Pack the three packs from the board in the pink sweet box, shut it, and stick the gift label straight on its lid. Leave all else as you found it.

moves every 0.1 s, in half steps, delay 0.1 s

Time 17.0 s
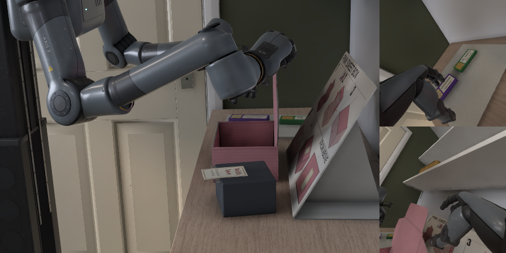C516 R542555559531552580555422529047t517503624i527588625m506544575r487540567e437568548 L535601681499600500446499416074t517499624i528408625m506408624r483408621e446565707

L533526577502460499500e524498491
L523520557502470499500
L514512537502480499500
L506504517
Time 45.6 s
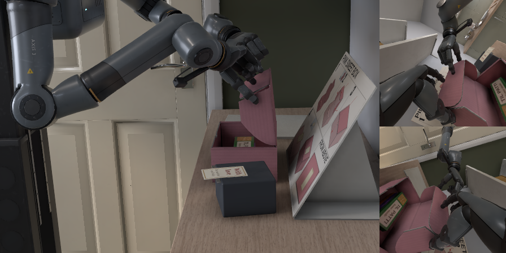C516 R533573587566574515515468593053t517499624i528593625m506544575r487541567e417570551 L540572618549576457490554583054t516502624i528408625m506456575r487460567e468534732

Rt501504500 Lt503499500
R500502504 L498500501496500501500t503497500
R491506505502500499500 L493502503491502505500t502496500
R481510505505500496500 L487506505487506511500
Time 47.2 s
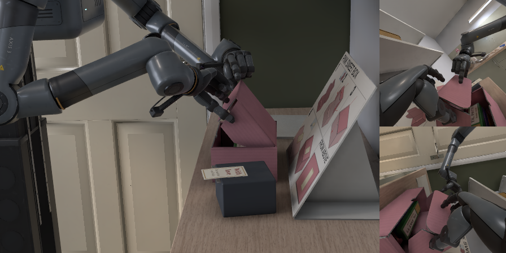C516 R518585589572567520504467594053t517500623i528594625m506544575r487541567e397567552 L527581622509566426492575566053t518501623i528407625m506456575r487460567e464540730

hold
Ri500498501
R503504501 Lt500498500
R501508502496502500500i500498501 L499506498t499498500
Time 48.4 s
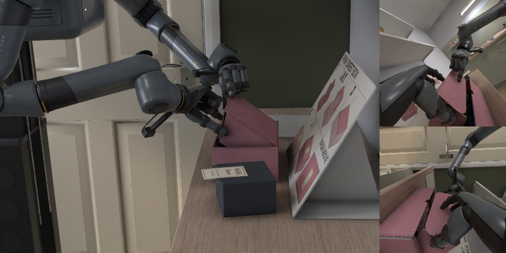C516 R514594590579560514502474597048t516503624i527590626m506544571r487541562e390565553 L524591621510577437494564576057t516504624i528403625m506456575r487460567e466538730

R494512489486502503500t501494500i501505500m500500503r500500503 L490508512529492498500
R489506483481506507500t501490500i501510500m500500505r500500505 L487504518532488501500t501500500i500502500
R483500478482510509500t500492499i501509499 L489504517532488501500t500499500
R477500479501510508500i500505499 L489508510532492499500i499506501
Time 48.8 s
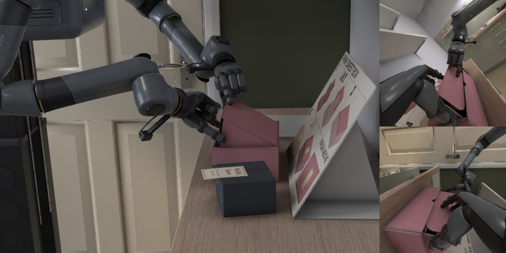C516 R512597588578562507504484599057t517497624i528596626m506544573r487540564e388564554 L522593624515588454490547588066t517508623i529396624m506456575r487460567e469530733

R473502478522510507500t500502500i500499500 L491510503529498498500i499507501
R469504469536512506500t500509500i499492500e467482491 L493512498531502497500
R468504461545514507500t500513500i499488500e470482494 L493514494535504498500i499506501
R471506457550514507500t500511500i499489500e477484500 L495516493538506499500
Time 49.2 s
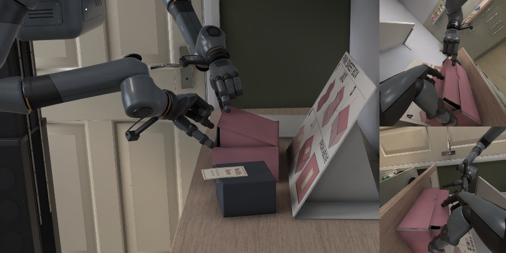C516 R506598582575565509513472595057t517497624i528597625m506544575r487541566e381561554 L520596625518595476488527596063t517507623i529399624m506456575r487460567e481513731

R473506457551514506500t500511500i499489500e483490511 L498520494536506499500i500504501
R473506455554514508500t500512500i499489500e488496519 L500520496537506501500i500503501
R473506457554514508500t500511500i499489500 L501518497535504502500i500502501
R478506459553514506500t500509500i499488500e499502515 L502514499528502500500
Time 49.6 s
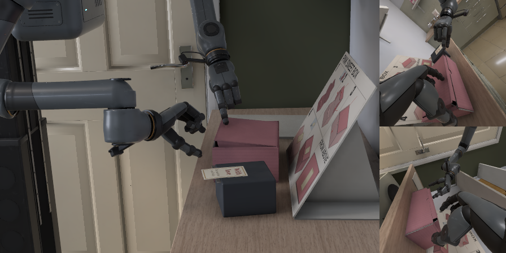C516 R500599573573563526525440576034t517512624i527581625m506544575r487541566e377558556 L519599624518598501492501600061t517507623i528402625m506456575r487460567e499492712

R482506458553514506500t500507500i499492500e501502497 L502506499520504501500
R484508457551514506500t500507500i499494500e507504497 L504480499511504500500i500501501
R487510458551514506500t500500499i499495499e509506497 L509458497505502502500
R491512459551514506500t500504499i499491498m500500498r500500498e512506493 L538456475502508512500i500498500
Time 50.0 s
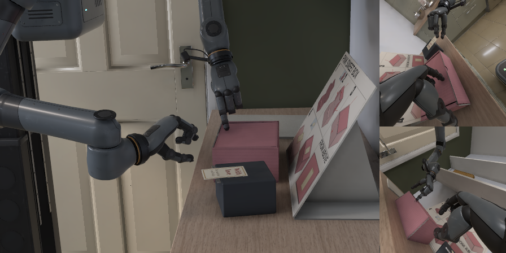C516 R495600564573554542536417543019t517522624i526570625m506544575r487541566e377559558 L520599624518597515494486599061t517507623i528403626m506456575r487460567e504480696

R492514456551516506500t500499500i500499500m500500501r500500501e515508494 L567466452503516520500i500498499
R498516454553516506500t500503500i500498500m500499500r500499500e518512502 L584474439503518525500
R502518452554514508500t500500501i500504501m500500501r500500501 L582482440503518525500
R502516454552514508500t500502500 L565486452501514519500
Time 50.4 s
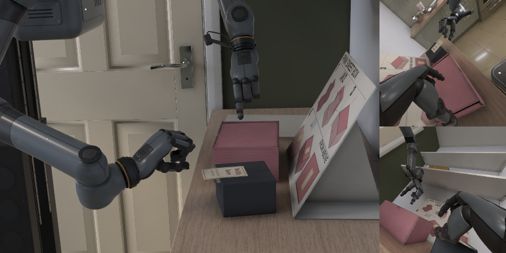C516 R494602555576539552543410504015t517524623i525565625m506544575r487540566e380561557 L532591616506599516505484599062t517507623i528401625m506456575r487460567e505476686

R502516459550514507500t500501500 L542488469500510513500
R500514460549514505500 L519494489
R499514462547514506500 L506498498
R500512470536512506500
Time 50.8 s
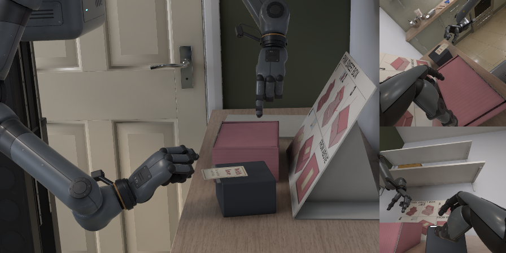C516 R494605545580522556547419465015t517525624i525568625m506544575r487541566e385564559 L542589609497599516515484598062t517507623i528401625m506456575r487460567e507482676

R501510480525508504500
R502504489513504501500 L500500500
R500500496504502500500
hold
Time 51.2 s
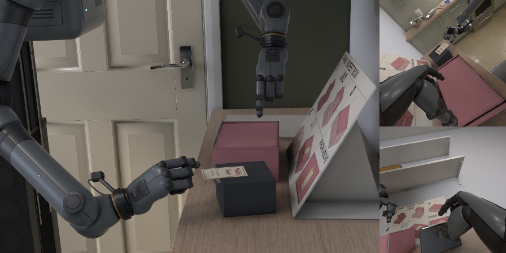C516 R495607540583513555546430446015t517525624i525568625m506544575r487541566e387565560 L542589609497599516515484598062t517507623i528401625m506456575r487460567e507482676

hold
hold
hold
Re498496488
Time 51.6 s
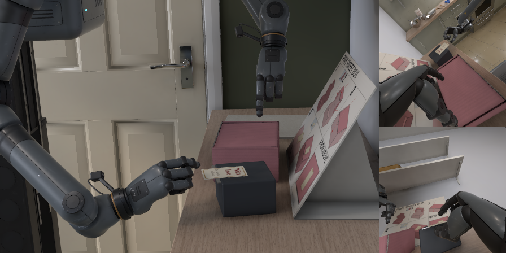C516 R495607540583513554546430446015t517525624i525568625m506544575r487541566e387565560 L542589609497599516515484598062t517507623i528401625m506456575r487460567e507482676

Re493492475
R500500500e492492473
hold
hold
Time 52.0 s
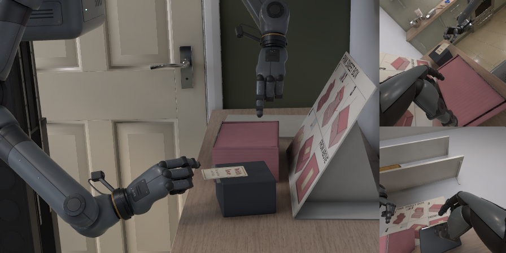C516 R495607540583513554546430446015t517525624i525568625m506544575r487541566e386564556 L542589609497599516515484598062t517507623i528401625m506456575r487460567e507482676

hold
hold
hold
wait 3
R516504498504488500500e522508485
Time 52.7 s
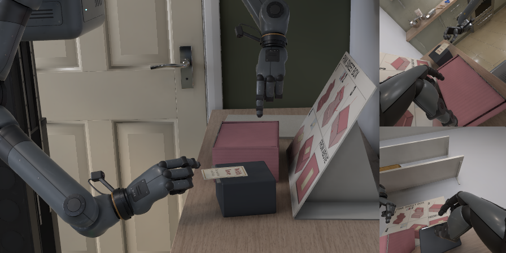C516 R495607540583513554546430446015t517525624i525568625m506544575r487541566e386564556 L542589609497599516515484598062t517507623i528401625m506456575r487460567e507482676

R531508497511474500500e547514472
R537508495511472500500e555516471
R532508494509476501500e551512477
R518504497507484502500e531506486
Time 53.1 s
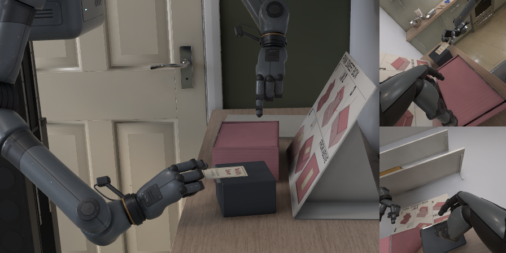C516 R499608540574510566554433449015t517525624i525568625m506544575r487541566e394566551 L542589609498599516515484598062t517507623i528401625m506456575r487460567e507482676

R504500500503494501500
hold
Rt500503500i500497500
Rt500505500i500495500
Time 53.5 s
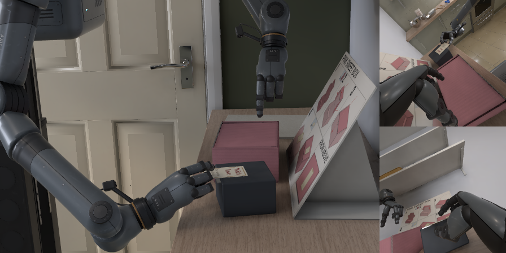C516 R502609539569508572558435451015t517525624i525568625m506544575r487541566e398567550 L542589609497599516515484598062t517507623i528401625m506456575r487460567e507482676

Rt500505500i500494500
Rt500504500i500494500
Rt500504500i500494500
Rt500504500i500494500
